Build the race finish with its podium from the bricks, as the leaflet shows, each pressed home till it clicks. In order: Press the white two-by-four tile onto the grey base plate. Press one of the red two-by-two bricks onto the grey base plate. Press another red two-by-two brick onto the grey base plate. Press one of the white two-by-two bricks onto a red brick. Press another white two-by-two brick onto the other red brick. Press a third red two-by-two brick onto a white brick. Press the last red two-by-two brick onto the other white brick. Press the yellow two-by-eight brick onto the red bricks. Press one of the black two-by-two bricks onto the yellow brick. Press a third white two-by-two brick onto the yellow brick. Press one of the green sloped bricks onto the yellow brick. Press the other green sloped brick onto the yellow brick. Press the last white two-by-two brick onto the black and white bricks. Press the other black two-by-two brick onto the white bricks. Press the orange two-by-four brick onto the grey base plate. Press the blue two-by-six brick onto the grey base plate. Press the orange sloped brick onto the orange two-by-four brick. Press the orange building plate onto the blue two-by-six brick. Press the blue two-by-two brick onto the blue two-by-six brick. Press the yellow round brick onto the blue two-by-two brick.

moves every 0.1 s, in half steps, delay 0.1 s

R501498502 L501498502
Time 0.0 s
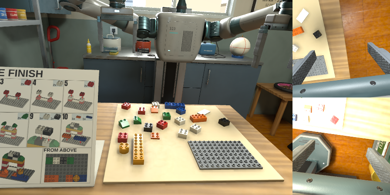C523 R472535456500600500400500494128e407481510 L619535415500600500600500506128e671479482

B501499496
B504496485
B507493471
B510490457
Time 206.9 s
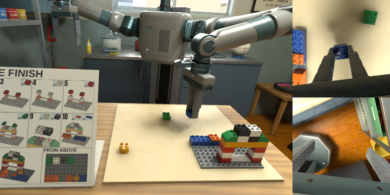C523 R401535498501600500410500544128e370481577 L551585408500600501469499595031e629494432

L518494394497530499500
L515498408497526499500
L514506423497522499500
L510514440498516501500
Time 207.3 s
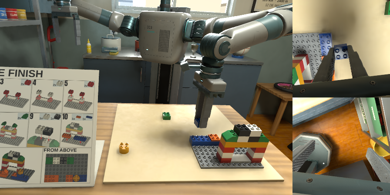C523 R401535498501600500410500544128e370481577 L554583390500600501486499599031e626494430

L507520459498512501500
L504522478
L503518491
hold
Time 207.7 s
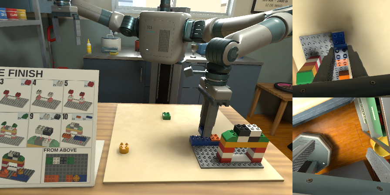C523 R401535498501600500410500544128e370481577 L555586381499600500493500600031e623497429

hold
hold
hold
L504500502
L507502503
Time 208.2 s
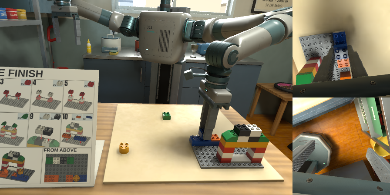C523 R401535499501600500410500544128e370481577 L556588381499600500494500600031e623497428

L507504503
L507506503
L504506502
L503506501
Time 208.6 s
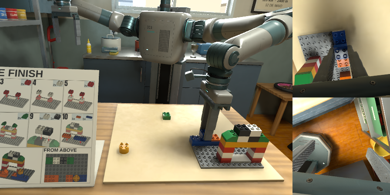C523 R401535499501600500410500544128e370481577 L556589381499600500494500600031e624498429

L503510501
L501514502
L501522502
L501526502502500499500
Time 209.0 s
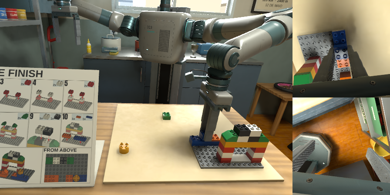C523 R401535499501600500410500544128e370481577 L557590381499600500494500600031e624498429

L501524502
L501520502
L501508502
L501496502
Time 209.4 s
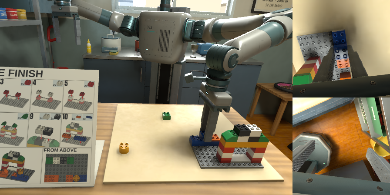C523 R401535499501600500410501544128e370481577 L556590381500600500494500600031e623499428

L501492502
hold
hold
hold
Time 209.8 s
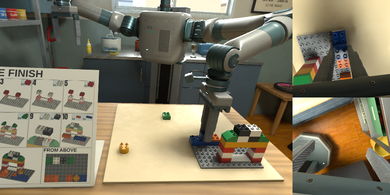C523 R401535498501600500410500544128e370481577 L556590381500600501494499600031e623499428

hold
hold
hold
L501508502
L501516502
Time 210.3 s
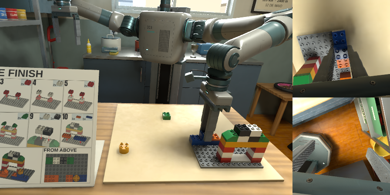C523 R401535499501600500410500544128e370481577 L556590381500600501494499600031e624499428

L502508503e493500497
L503498501500500500510
L503496501500500500508
L501494502
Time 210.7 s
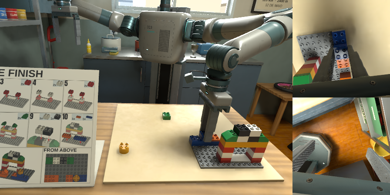C523 R401535499501600500410500544128e370481577 L556590381500600500494500600041e623498428

hold
L501492504
L501478502
L497462499500496500508
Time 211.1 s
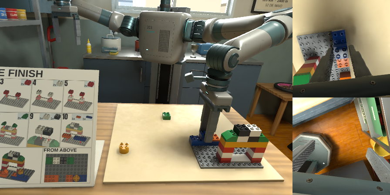C523 R401535499501600500410500544128e370481577 L557590381500600500494500600039e623498429

L481450496500474500500
L459450493500448500500
L438460491500424500500e436472480
L423472489500408500500
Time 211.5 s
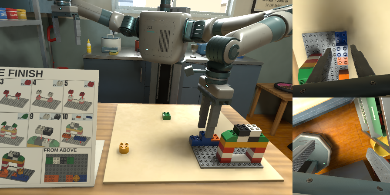C523 R401535499500600500410500544128e370481577 L554583380500600500482500598047e622495428

L416482486499398498500
L415490487500396500500
L413494486500394500500
L413496486498394501500
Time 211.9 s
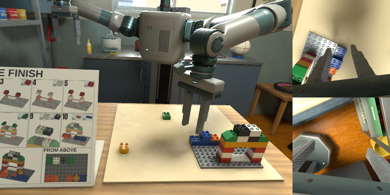C523 R401535499501600500410500544128e370481577 L541580378500600500434500575047e610492425

L413498486497394499500e405492484
L415500487497394499500e402492486
L415502487500394500500e401498489
L415504487500392500500e399500493
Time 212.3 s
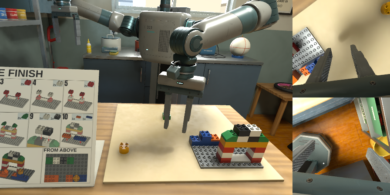C523 R401535499500600500410500544128e370481577 L527580375500600500403500526047e595490422

L413506486498392501500
L413506486498394501500
L415508485498394501500
L415510485498394501500
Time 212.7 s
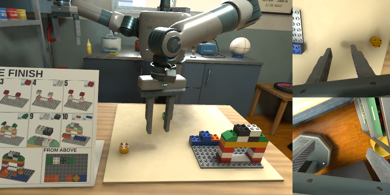C523 R401535499501600500410500544128e370481577 L511581373500600501409500460047e576491421

L413512486498394501500
L416516486500396500500
L423520489499402498500
L433524490497414499500
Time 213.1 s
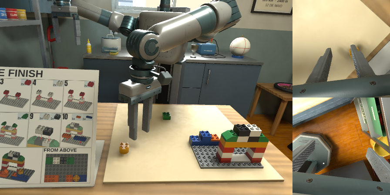C523 R401535499501600500410500544128e370481577 L499583370500600501441500420047e563493422

L452526493498438501500
L471526496498460501500
L487520499
hold
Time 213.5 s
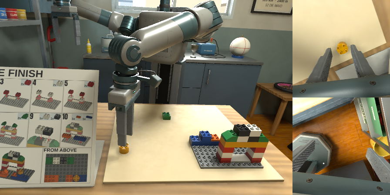C523 R400535499501600500410501544128e370481577 L490587369500600500477500403047e552498423

hold
hold
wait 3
L506498501
hold
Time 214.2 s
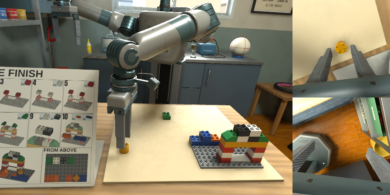C523 R401535499501600500410501544128e370481577 L489589368500600500480500402047e550500424

hold
hold
hold
L501520502
L501540502
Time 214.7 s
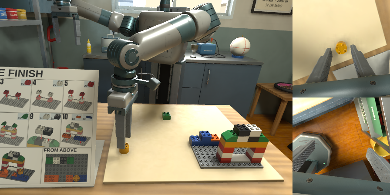C523 R401535499501600500410501544128e370481577 L489589368500600500480500402047e551499424

L502546503
L504536502
hold
L504508502
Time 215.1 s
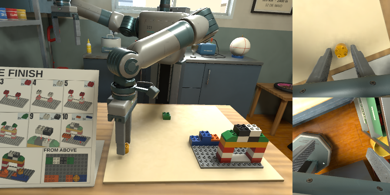C523 R400535499501600500410501544128e370481577 L489595368500600500480500402047e550503423

hold
hold
hold
hold
L501498502500500500471
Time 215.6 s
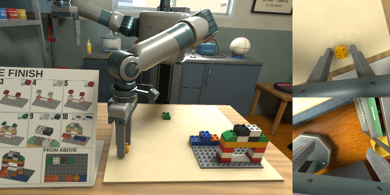C523 R401535499501600500410501544128e370481577 L489596368500600500480500402047e550504423

hold
hold
hold
L508490502
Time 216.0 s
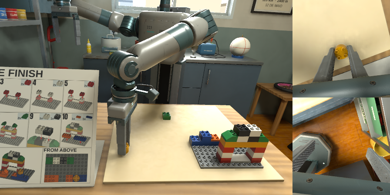C523 R401535499501600500410501544128e370481577 L489596368500600500480500402030e549504423

L518476505
L536462507
L561456512500498500500
L589454518
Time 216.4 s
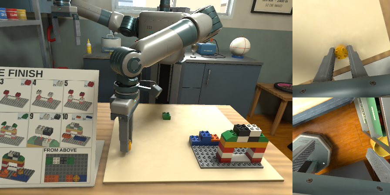C523 R400535499501600500410501544128e370481577 L492593369500600500480500402030e552501423

L614456523501496502500e625452486
L630456526e646464489
L642460528e652468497
L646464527502496499500e649474506
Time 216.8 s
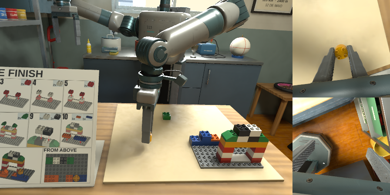C523 R401535499501600500410501544128e370481577 L509586372500600499482499402030e572492421

L647468529e640474515
L645474530502496499500e640490519
L639478527e635504522
L628484525e622514524
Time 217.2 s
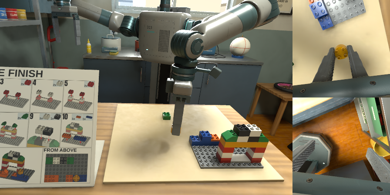C523 R401535499501600500410501544128e370481577 L532581376500600499484499401030e597487423

L615490521502498499500e602510526
L597498519
L580504516502498499500
L559512513
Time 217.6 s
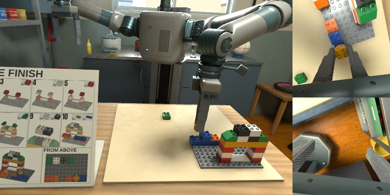C523 R401535499501600500410500544128e370481577 L551580380500600500485500401030e616488427

L537518509
L519516507
L508510504
L504504502
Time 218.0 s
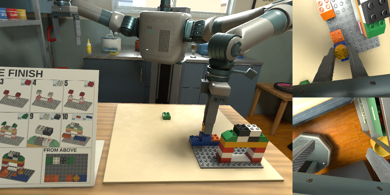C523 R401535498501600500410500544128e370481577 L557583381500600500485500401030e622490429

hold
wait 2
L501500502
hold
L498504501
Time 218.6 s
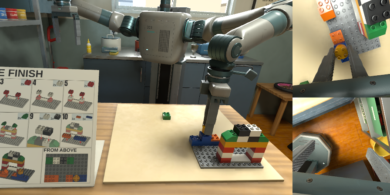C523 R401535499501600500410500544128e370481577 L557583381500600500485500401030e622491429

L498506501
L499506503
L499504503
L499508503
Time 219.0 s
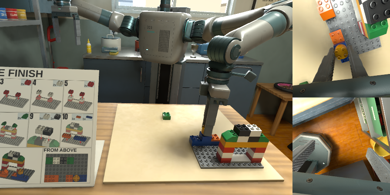C523 R401535499501600500410500544128e370481577 L556584381500600500485500401030e622491429

L499516503e497518495
L499522503e498526494
L501526502e501532494
L501524502
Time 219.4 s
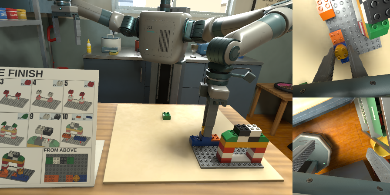C523 R401535499501600500410501544128e370481577 L556585381500600500485500401030e622492429

L501522502
L501508502
L501496502
L501494502
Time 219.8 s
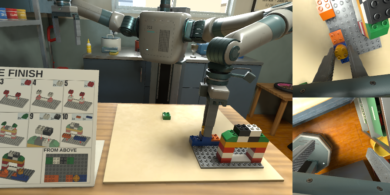C523 R401535499501600500410501544128e370481577 L556585381500600500485500401030e622494429

hold
L499492503
L501492504498500501500
hold
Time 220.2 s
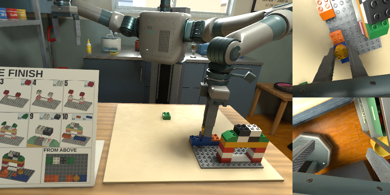C523 R401535498501600500410500544128e370481577 L556585381500600501485501401030e623494429

L501496502
hold
hold
L501508502
L501516502
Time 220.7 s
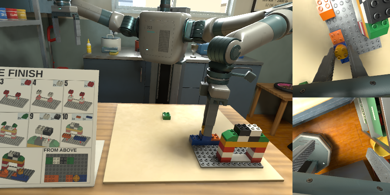C523 R401535499501600500410500544128e370481577 L556585381500600500485500401030e623494429

L501508502
L501498502500500500510
L501496502500500500509
hold
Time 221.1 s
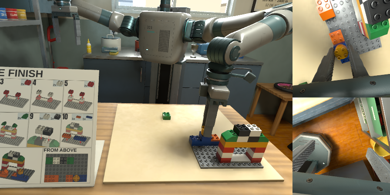C523 R401535499501600500410500544128e370481577 L556585381500600500485500401041e623494429

hold
L502492503
L501478502
L498460504
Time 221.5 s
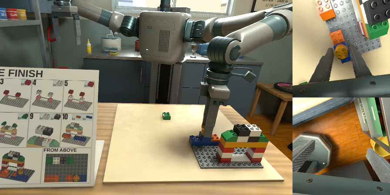C523 R401535499501600500410500544128e370481577 L556585381500600500485500401039e623494429

L484440508
L464426514
L436422526
L412422535e436452487
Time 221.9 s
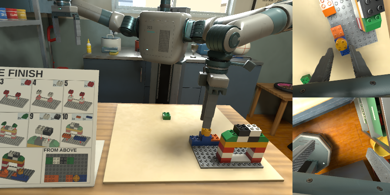C523 R401535499500600500410500544128e370481577 L552574383500600500485500401039e621489429

L399430539
L397438540500500500540
L405448537500500500540
L417458534500500500540
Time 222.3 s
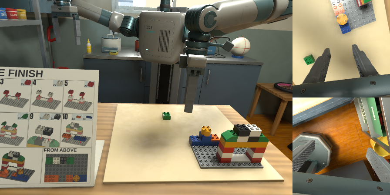C523 R401535499501600500410500544128e370481577 L537565388500600500485500401069e613483428

L431466527500500500523
L445474522
L465482516
L482490509
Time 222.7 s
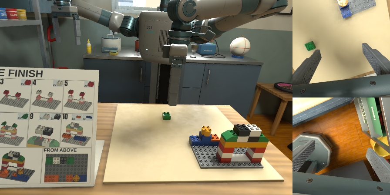C523 R401535499501600500410500544128e370481577 L526559392500600499485499401103e604479427

hold
hold
hold
hold
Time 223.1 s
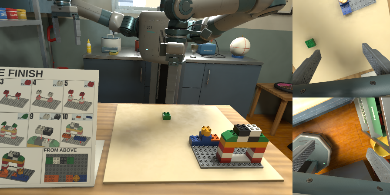C523 R401535499501600500410500544128e370481577 L524559392500600500485500401103e602479426

hold
hold
hold
hold
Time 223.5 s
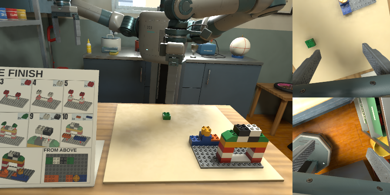C523 R401535499501600500410500544128e370481577 L524559392500600500485500401103e602479426

hold
hold
hold
hold
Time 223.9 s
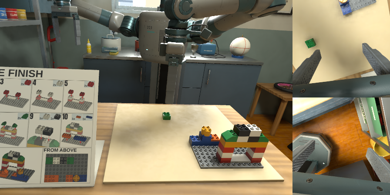C523 R401535499501600500410500544128e370481577 L524559392500600500485500401103e602479426

done
